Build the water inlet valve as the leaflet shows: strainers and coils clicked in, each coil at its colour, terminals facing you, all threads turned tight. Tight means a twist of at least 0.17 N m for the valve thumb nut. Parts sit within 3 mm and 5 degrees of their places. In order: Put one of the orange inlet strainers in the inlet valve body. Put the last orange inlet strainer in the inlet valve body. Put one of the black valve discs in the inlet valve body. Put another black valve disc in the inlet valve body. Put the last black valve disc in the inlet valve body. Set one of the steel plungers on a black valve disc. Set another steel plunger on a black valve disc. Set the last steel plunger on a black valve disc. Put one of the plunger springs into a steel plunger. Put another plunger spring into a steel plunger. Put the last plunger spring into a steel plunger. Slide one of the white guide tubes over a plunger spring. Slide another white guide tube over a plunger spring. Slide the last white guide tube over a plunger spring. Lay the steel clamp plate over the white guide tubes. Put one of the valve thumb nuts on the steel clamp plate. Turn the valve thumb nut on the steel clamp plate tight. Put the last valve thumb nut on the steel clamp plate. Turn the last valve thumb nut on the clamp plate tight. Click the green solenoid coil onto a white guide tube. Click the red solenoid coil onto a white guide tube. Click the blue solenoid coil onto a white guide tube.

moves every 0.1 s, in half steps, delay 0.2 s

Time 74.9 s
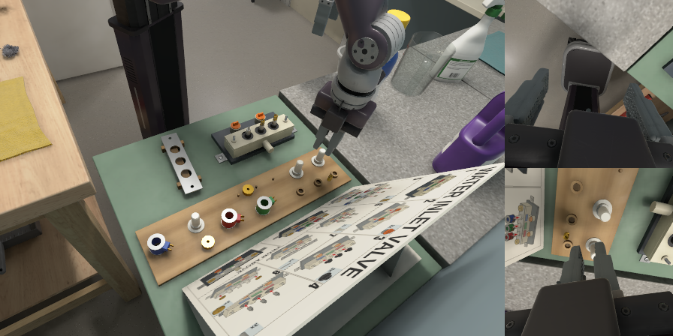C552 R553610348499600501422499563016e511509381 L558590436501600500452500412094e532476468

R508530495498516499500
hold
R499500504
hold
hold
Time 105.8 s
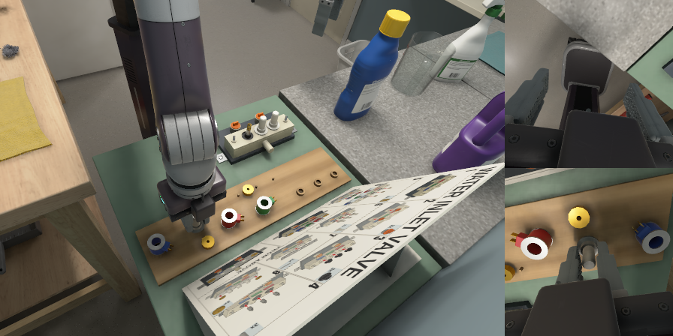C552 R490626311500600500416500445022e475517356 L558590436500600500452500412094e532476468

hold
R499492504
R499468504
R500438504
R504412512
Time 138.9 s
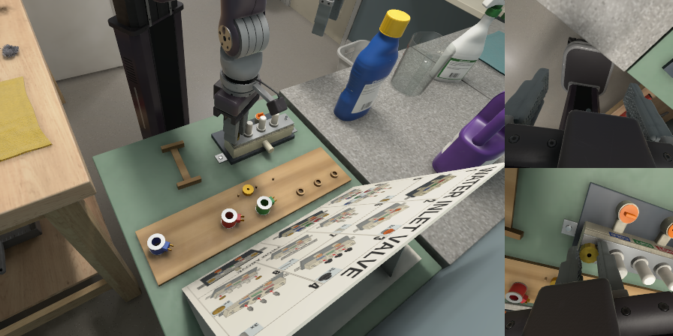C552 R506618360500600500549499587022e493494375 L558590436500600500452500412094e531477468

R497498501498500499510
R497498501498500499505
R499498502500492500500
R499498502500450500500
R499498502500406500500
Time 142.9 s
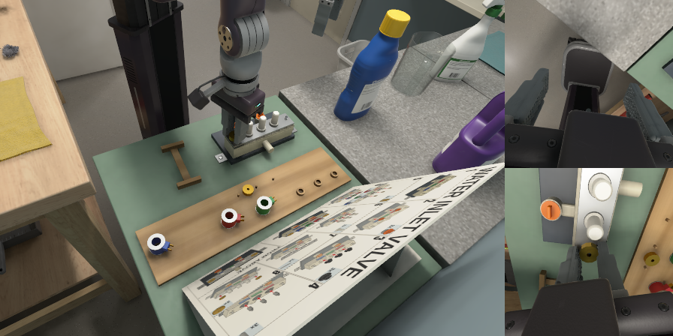C552 R505618360500600500571500429023e492494376 L558590436500600500452500412094e531477468

R501498503500614500500
R501498503500616500500
R501498503500616500500
R500498500500614500500
R500498500500614500500
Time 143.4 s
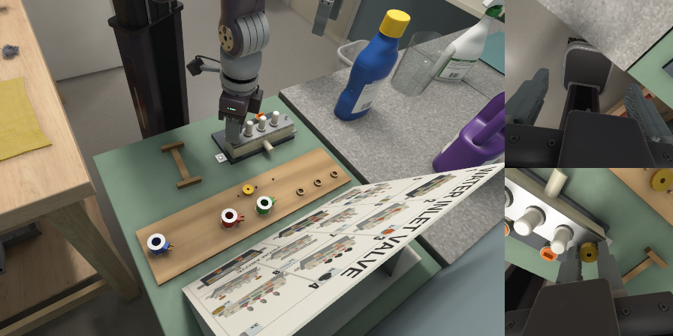C552 R505618360500600500470500405023e492494376 L558590436500600500452500412094e531477468

R500498500498616499500
R500498500498616499500
R500498500498614499500
R500498500500614500500
R498498499500616500500
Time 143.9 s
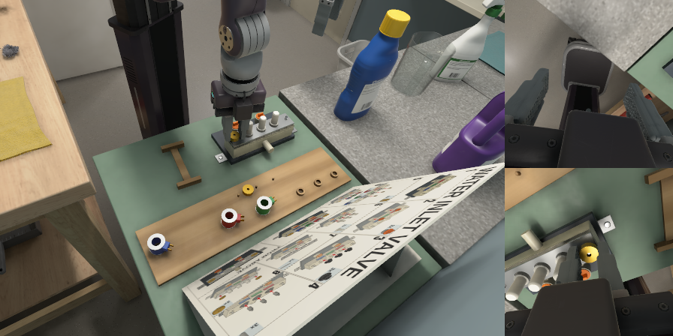C552 R506618360500600500402500481023e492494376 L558590436500600500452500412094e531477468

R498498499498616499500
R498498499497616501500
R498498499499614502500
R497498501500614500500
R497498501498616499500
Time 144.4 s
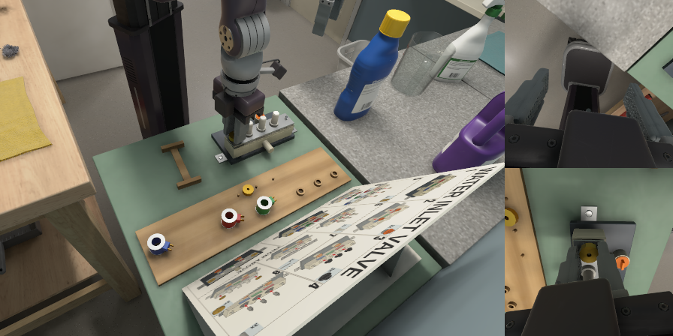C552 R506618360500600500437500578023e492494376 L558590436500600500452500412094e531477468

R497498501499616502500
R497498501499608502500
R497498501500566500500
R499498502498524499500
hold
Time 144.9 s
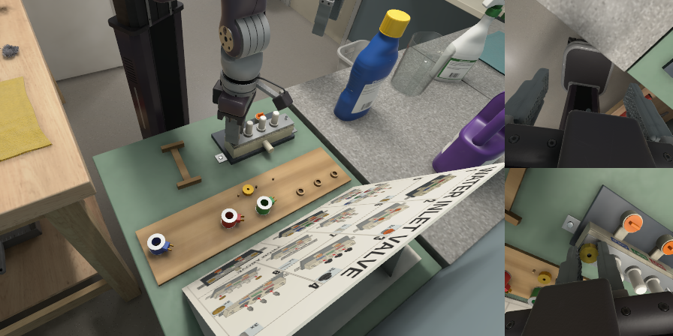C552 R506618360500600500533500594023e492494376 L558590436500600500452500412094e531477468

R499498502500500500500
hold
Re505498493 Le499502502
hold
hold
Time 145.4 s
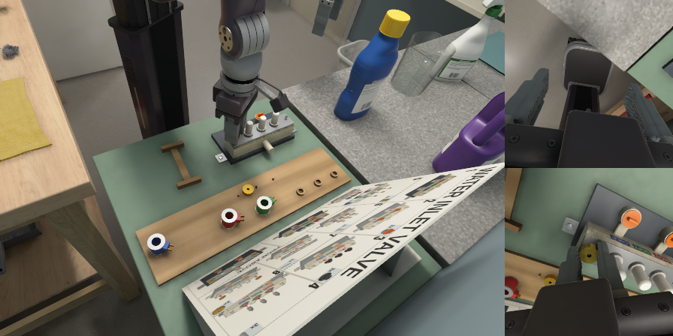C552 R506618360500600500538500593022e492494376 L558590436500600500452500412094e531477468

hold
R497498501500500500510
R497498501500500500505
R499498502500492500500
R499498502500450500500
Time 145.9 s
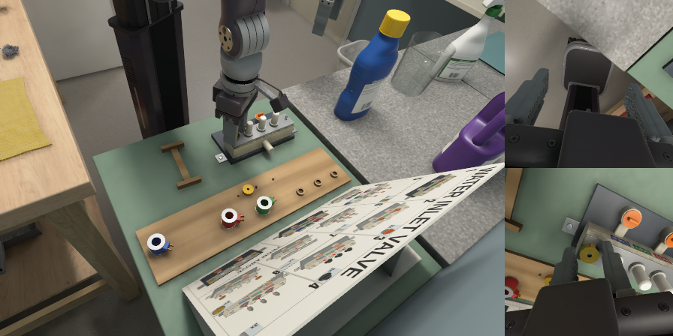C552 R505618360500600500537500593031e493494375 L558590436500600500452500412094e531477469

R499498502500406500500
R499496502500386500500
R499494504500382500500
R499494504501380498500
R499494502501380498500
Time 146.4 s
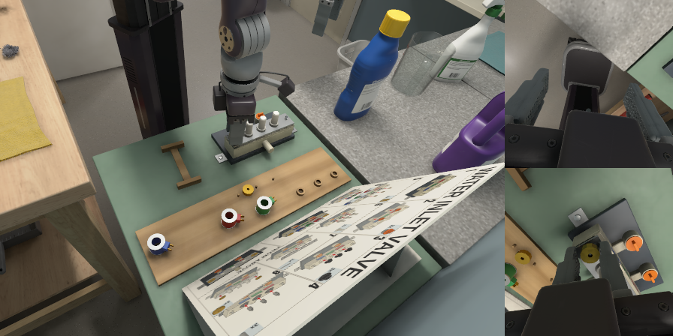C552 R506618360500600500469500595027e493494376 L558590436500600500452500412094e531477469

R497496501500382500500
R497498501500382500500
R499498504500382500500
R499498504500382500500
R499498502500382500500
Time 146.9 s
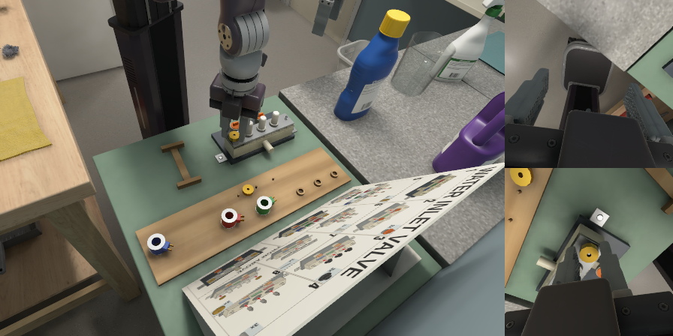C552 R505617360500600500401500514027e492493376 L558590436500600500452500412094e531477469

R499498502500382500500
R499498502500380500500
R499498502500380500500
R499498502500382500500
R499498504500382500500
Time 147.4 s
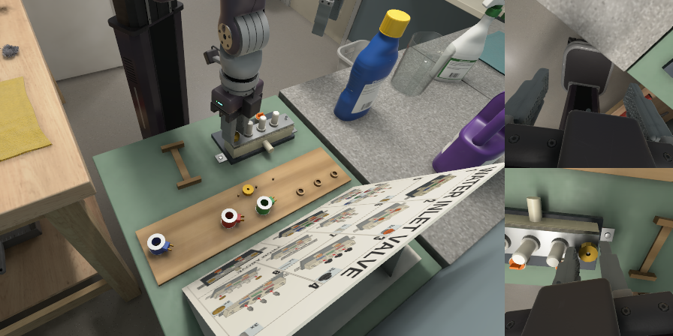C552 R505617360500600500444500417027e492493376 L558590436500600500452500412094e531477469

R499498504500382500500
R499500502500382500500
R499502502500382500500
R499502502500382500500
R499500502501380498500
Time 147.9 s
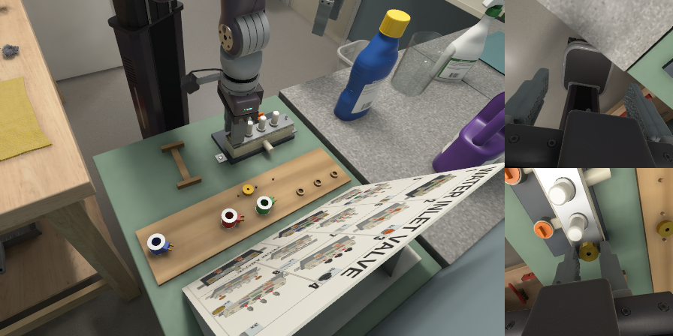C552 R505618360500600500550500413027e492493376 L558590436500600500452500412094e531477469

R499498502501386498500
R499498504498416499500
R499498504498448499473
R501498503500474500500
hold
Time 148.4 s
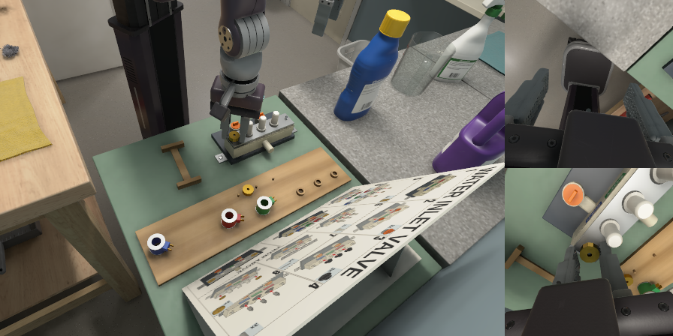C552 R505618360500600500599500490027e492494376 L558590436500600500452500412094e531477469

hold
R499498502500510500500
R499498502500548500500
R499498502500588500500
R499498502500608500500
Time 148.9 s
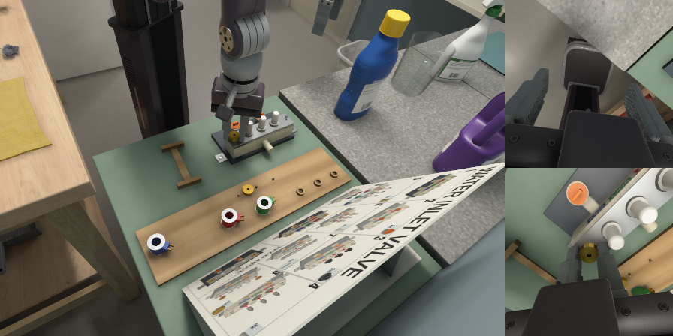C552 R506618360500600500599500490023e492494376 L558590436500600500452500412094e531477469

R499498502500612500500
R499498502499612502500
R499498502499612502500
R499498502500612500500
R499498502500612500500
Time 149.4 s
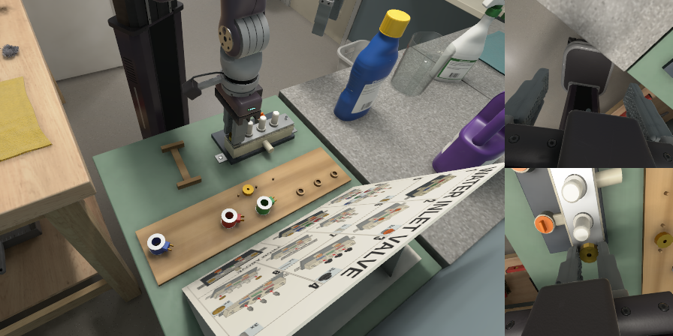C552 R505618360500600500544500410023e492494376 L558590436500600500452500412094e531477469

R499498502500612500500
R499498502500612500500
R500498500500612500500
R500498500500612500500
R500498500497612501500
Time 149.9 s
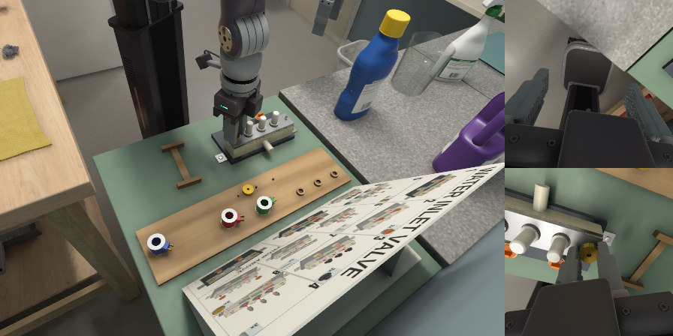C552 R505618360500600501444501417023e492494376 L558590436500600500452500412094e531477469

R500498500497612501500
R500498500500610500500
R500498500500612500500
R498498499498612499500
R498498499497612501500
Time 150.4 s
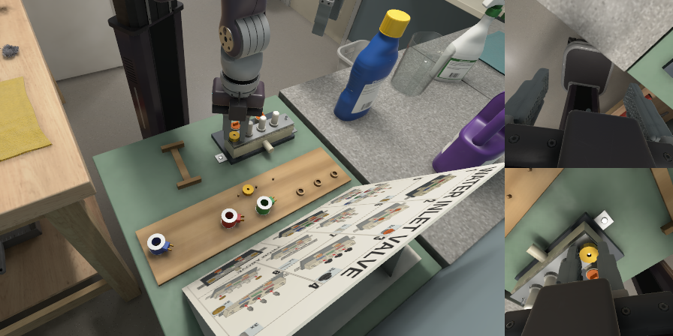C552 R506618360500600501400500508023e493494376 L558590436500600500452500412094e531477469

R497498501498612499500
R497498501500612500500
R497498501500612500500
R497498501499612502500
R497498501499612502500
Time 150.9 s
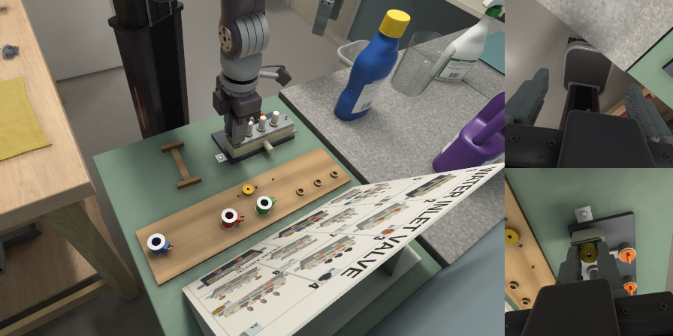C552 R506618360500600501458500591023e492494376 L558590436500600500452500412094e531477469

R497498501498604499500
R497498501498566499500
R497498501499524502500
hold
hold
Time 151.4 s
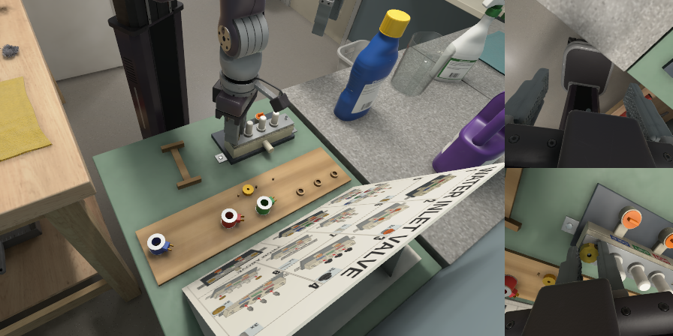C552 R506618360501600500537500593023e492494376 L558590436500600500452500412094e531477469

R497498501500500500510
R497498501500500500505
hold
hold
R500498504498490499500
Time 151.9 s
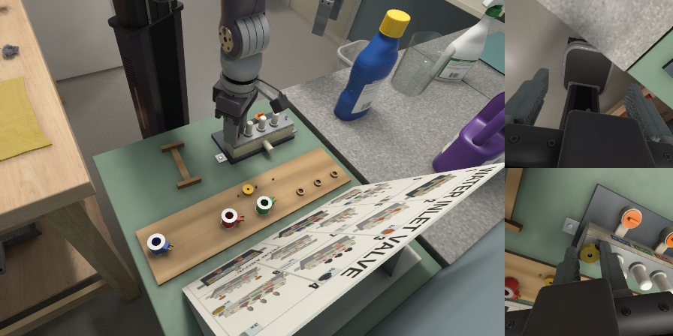C552 R505618360500600500538500593028e492494376 L558590436500600500452500412094e531477469

R499498504498450499500
R497498501500406500500
R497496501500386500500
R499494502500382500500
R499494502500382500500
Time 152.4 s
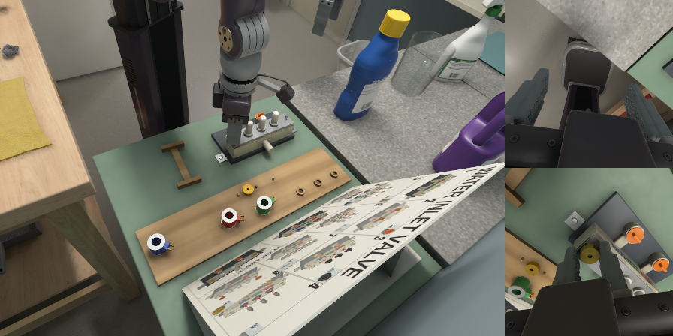C552 R505618360500600500491500600028e492494376 L558590436500600500452500412094e531477469

R499494502500382500500
R499496502500382500500
R499496502502380501500
R499498502502380501500
R499498502501382498500
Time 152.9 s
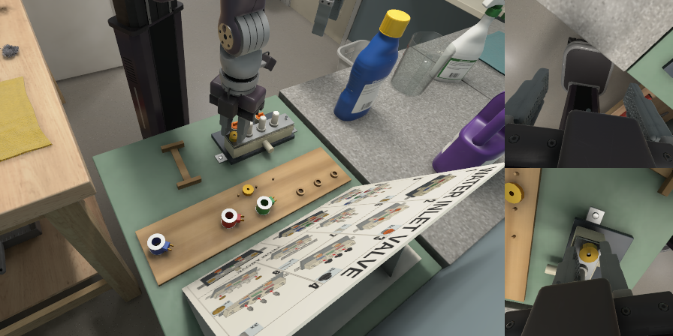C552 R505618360500600500407500536028e492493376 L558590436500600500452500412094e531477469

R499498502501382498500
R499498502500382500500
R499498502500382500500
R499498504500382500500
R499498504500380500500
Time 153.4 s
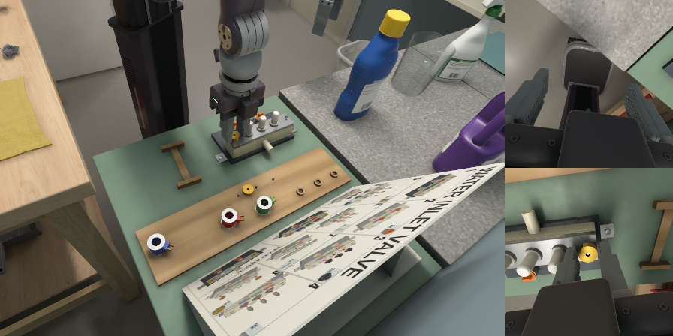C552 R505618360500600500427500432028e492493376 L558590436500600500452500412094e531477469

R499498504500380500500
R499498502500382500500
R499500502500382500500
R499502502500382500500
R499502504501382498500
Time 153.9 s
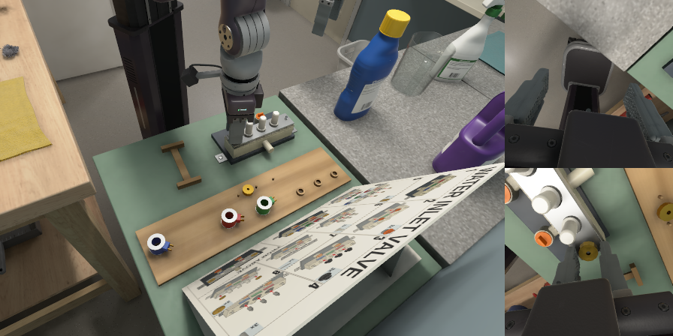C552 R505618360500600500530500405028e492493376 L558590436500600500452500412094e531477469

R499500504501382498500
R499500502498386499500
R499500502498414499500
R501498503500448500472
R499498502500476500500
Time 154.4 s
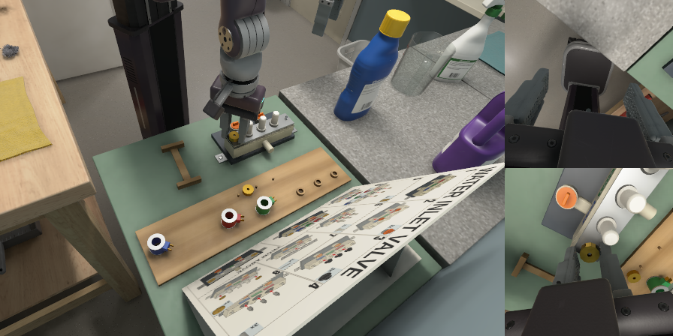C552 R505618360500600500598500481028e492494376 L558590436500600500452500412094e531477469

hold
hold
R499498502500508500500
R499498502500550500500
R499498502500594500500
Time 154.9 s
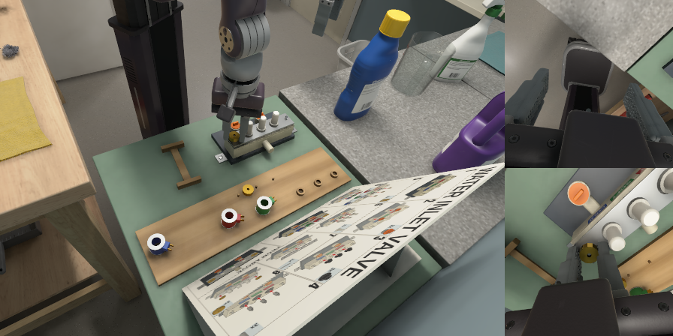C552 R506618360500600500600500496023e492494376 L558590436500600500452500412094e531477469

R499498502500614500500
R499498502500618500500
R499498502500618500500
R499498502499618502500
R499498502499618502500
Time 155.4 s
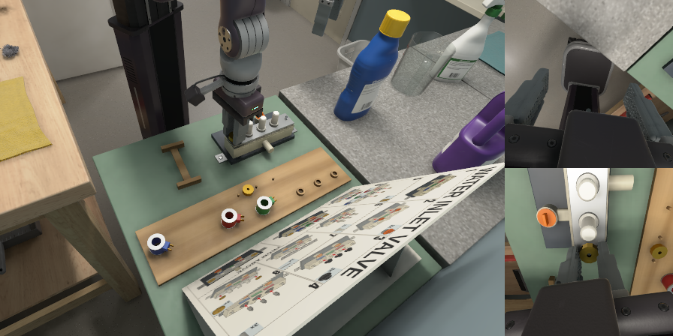C552 R505619360500600500558500419023e492494376 L558590436500600500452500412094e531477469

R499498502500616500500
R499498502498618499500
R499498502500618500500
R499498502500618500500
R500498500500618500500
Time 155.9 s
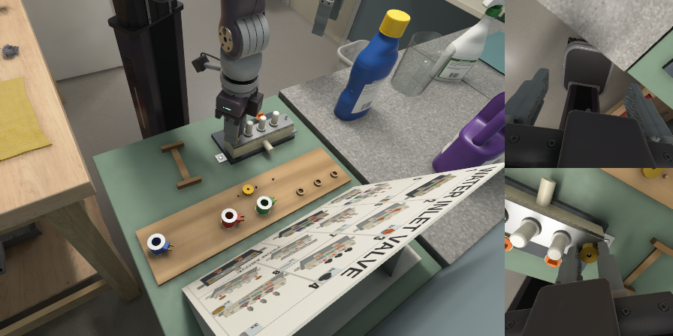C552 R505619360500600500453500412023e492494376 L558590436500600500452500412094e531477469

R500498500500618500500
R500498500497618501500
R500498500497618501500
R500498500500616500500
R497498501500618500500
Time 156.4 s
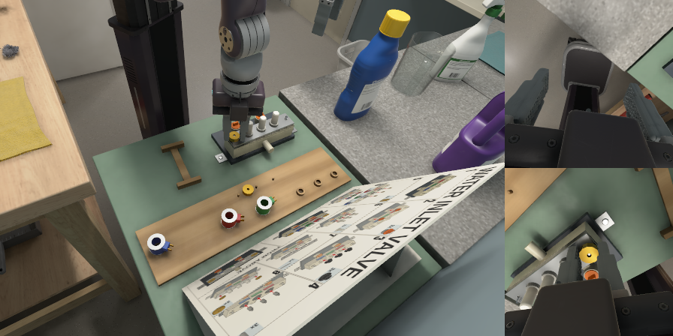C552 R506619360500600500400500503023e492494376 L558590436500600500452500412094e531477469

R497498501498618499500
R499498502497618501500
R499498502500618500500
R499498502500620500500
R499498502500612500500
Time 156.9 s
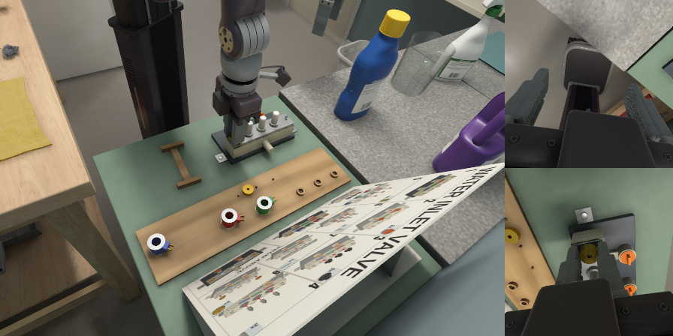C552 R505619360500600500457500590023e492494376 L558590436500600500452500412094e531477469

R499498502498570499500
R499498502498526499500
hold
hold
R499498502500526500500
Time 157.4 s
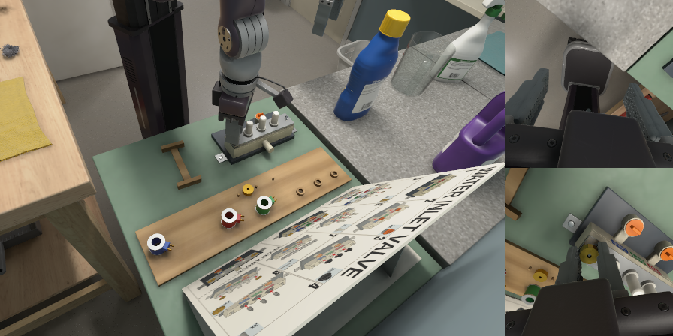C552 R505619360500600500520500598023e492494376 L558590436500600500452500412094e531477469

R499498502500548500500
R499498502500536500500
hold
R499498502500502500500
hold
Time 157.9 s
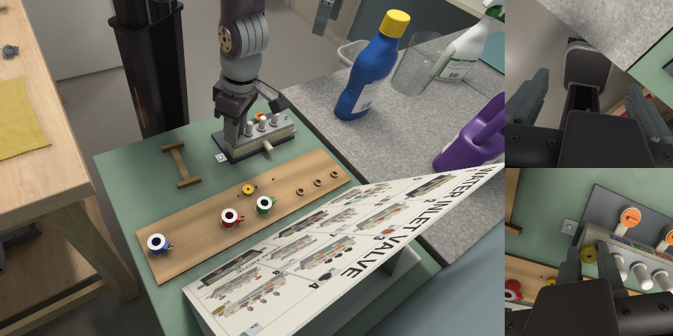C552 R506619360500600500542500591023e492494376 L558590436500600500452500412094e531477469

R499498502500500500510
R499498502500500500505
R499492502
R499468502
R499446497500496500500
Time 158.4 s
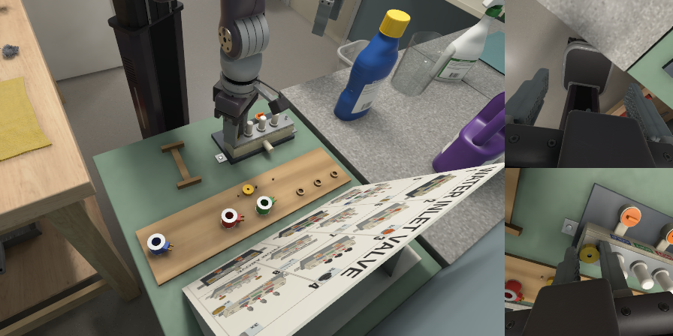C552 R506619360500600500542500591028e492494376 L558590436500600500452500412094e531477469

R507442477500478500500
R515452454500458500500
R520476441500436500503
R521500439499420502500
R522508440500414500500
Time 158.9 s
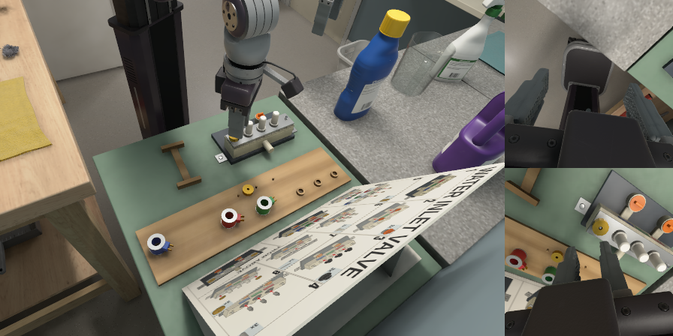C552 R508607353501600500521500598028e489487378 L558590436500600499452500412094e531477469

R521510444500414500500
R519516445498418499500
R516524451498424499500
R512538468498448499500
R506546485498476499500
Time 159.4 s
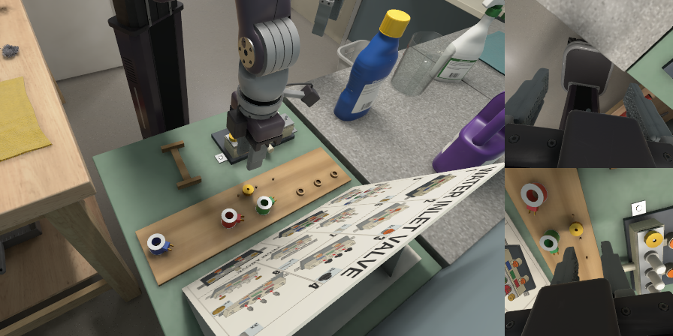C552 R514610336500600500446499584031e490495371 L558590436500600500452500412094e531477469

R501530496
R499508502
hold
hold
hold
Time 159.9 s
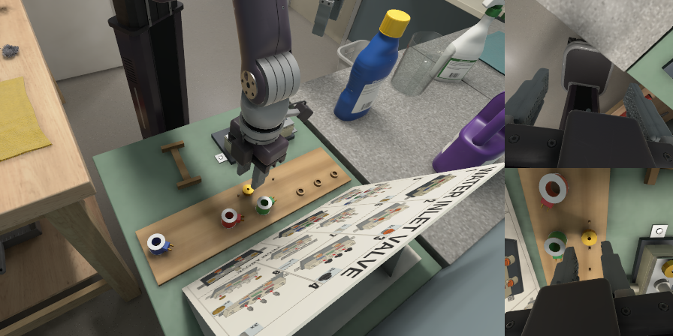C552 R515618333500600500432500573031e492504367 L558590436500600500452500412094e531477469

hold
hold
R501496503
hold
hold
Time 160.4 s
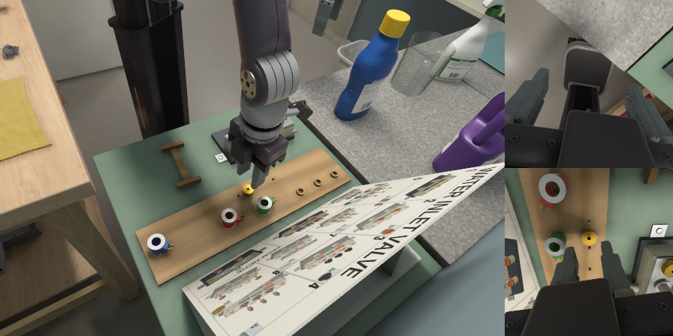C552 R515618333500600500432500573031e492504367 L558590435500600500452500412094e531477469

hold
R499514502500512500500
R497532501500524500500
R497542501500520500500
R499542502
R499532504
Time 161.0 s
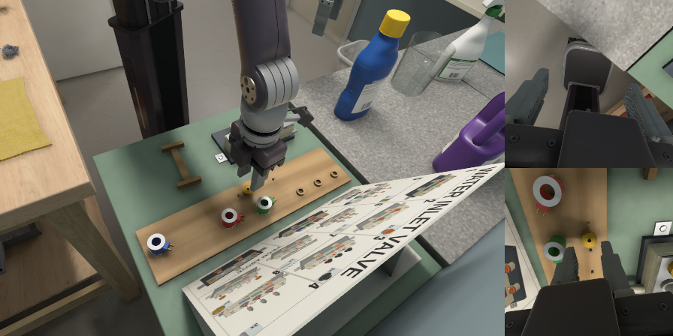C552 R515621333500600500439500579031e493507366 L558590436500600500452500412094e531477469

R499518504
R499508504
R499504504500500500469
hold
hold
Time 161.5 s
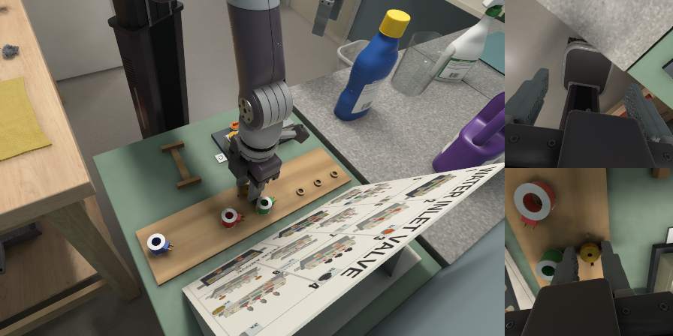C552 R515629333500600500441500581031e493513364 L558590436500600500452500412094e531477469

hold
R499494502
R499468502
R501440503
R501416509500488500500
R503406514500470500500
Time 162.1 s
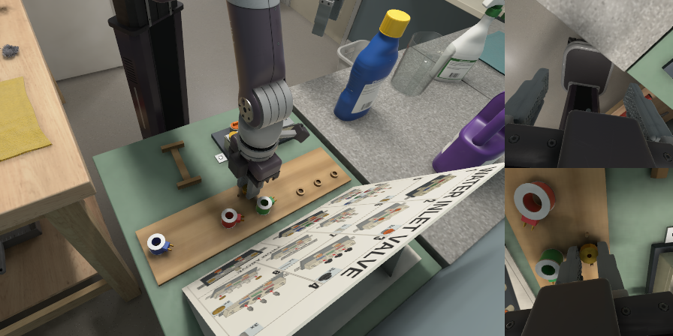C552 R515627333500600500442500581022e493511365 L558590435500600500452500412094e531477469

R507424522502446501500
R511454528502424501500
R512478530502414501500
R512490530500412500500
R511494532500412500500
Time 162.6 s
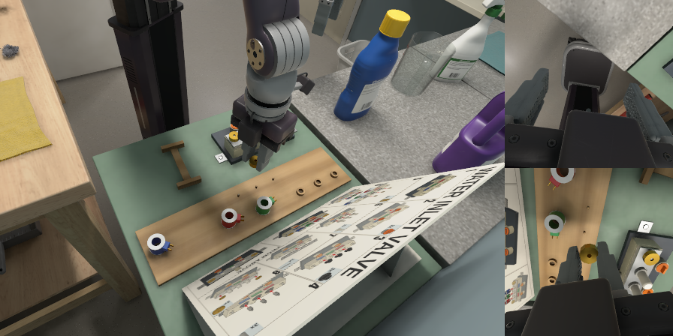C552 R516608337500600500416500553022e491495371 L558590436500600500452500412094e531477469

R511494532500414500500
R511496532502414501500
R511498532502412501500
R511498532500412500500
R511496532501414498500
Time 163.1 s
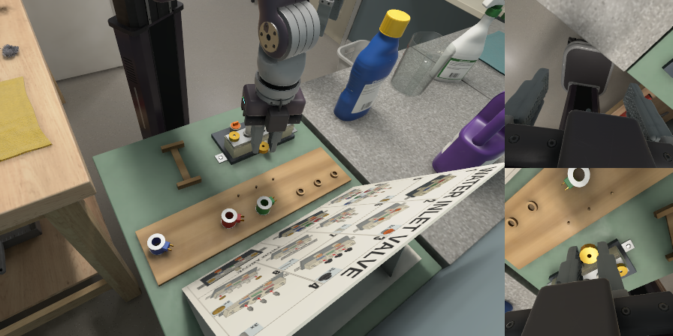C552 R520607344500600500403500474022e494493376 L558590436500600500452500412094e531477469

R512496530501414498500
R512496530500414500500
R511496532500414500500
R511496532500412500500
R512498530500412500500
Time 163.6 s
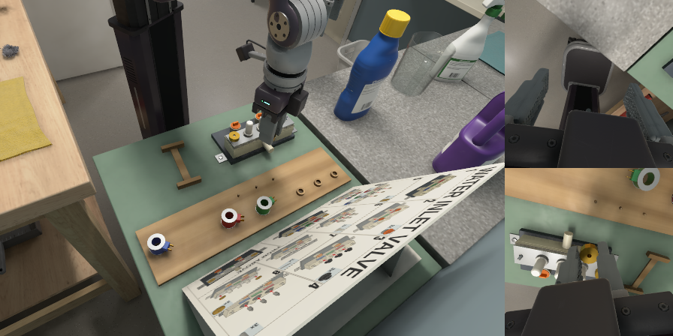C552 R524607352500600500453500412022e497491380 L558590436500600500452500412094e531477469

R512498530500414500500
R511496532500414500500
R511496532500414500500
R512496530500412500500
R510496529502412501500
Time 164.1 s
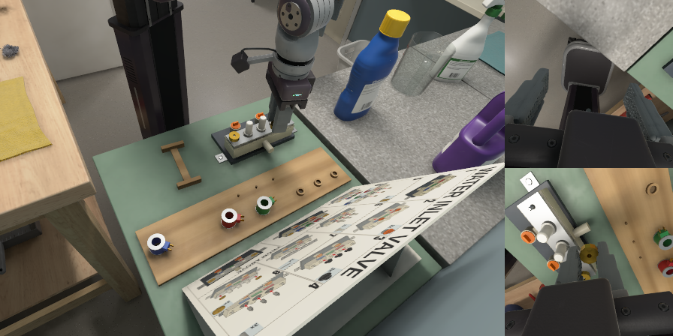C552 R527606360500600500533500406022e499490385 L558590436500600500452500412094e531477469

R511498532503414499500
R511498532501414498500
R512496530500412500500
R512496530500412500500
R512498530501414498500
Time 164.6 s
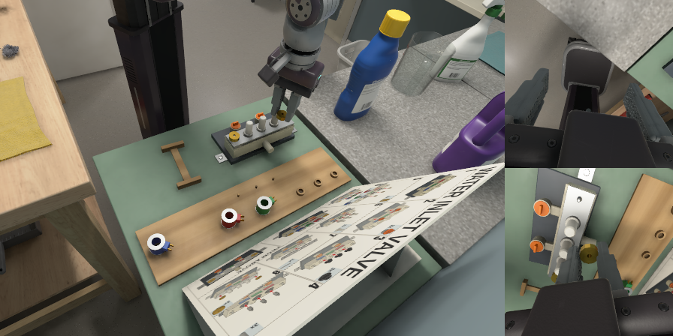C552 R531606368500600500592500460022e502489389 L558590436500600500452500412094e531477469

R510498529501414498500
R510496529501414498500
R510500529500416500500
R509520527500428500500
R507540520500446500500
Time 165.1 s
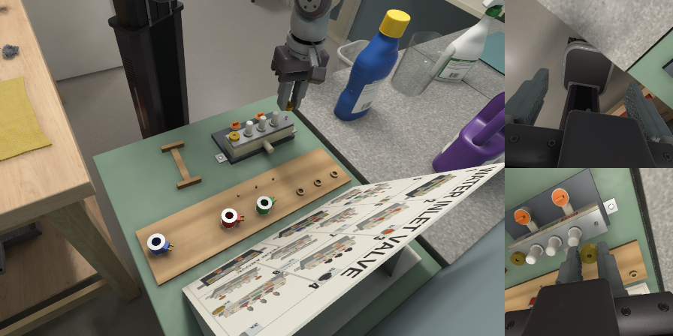C552 R534606376500600500591500540022e504488394 L558590436500600500452500412094e531477469

R505542510501470498500
R500530504
R497514501
hold
hold
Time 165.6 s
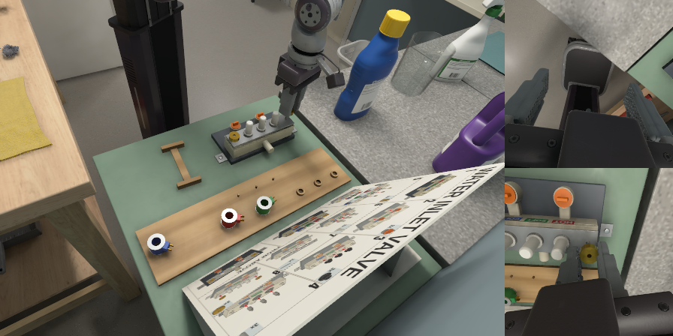C552 R536614380500600500567500574022e509494395 L559590436500600500452500412094e531477469

hold
R499502502
R499508504
R499512504
R499510502500506500500
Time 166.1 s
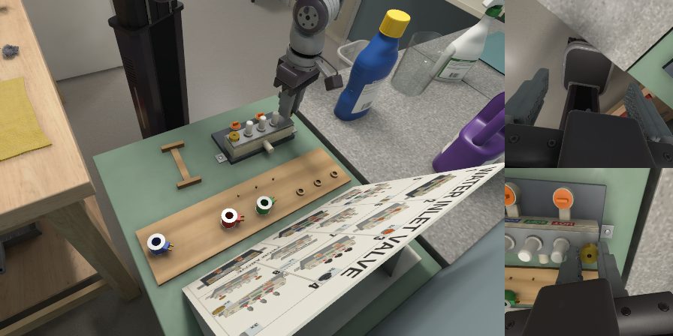C552 R536615380500600500567500574022e509495394 L558590436500600500452500412094e531477469

R497506501500546500500
R499502502500588500500
R499500502499606502500
R499500502499610502500
R499500502500612500500
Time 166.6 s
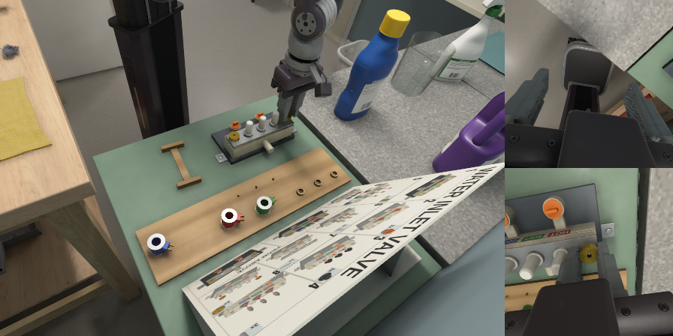C552 R536618380500600500588500547022e510497394 L558590436500600500452500412094e531477469

R499500502500610500500
R499500502499610502500
R499500502499610502500
R497498501500610500500
R497498501500610500500
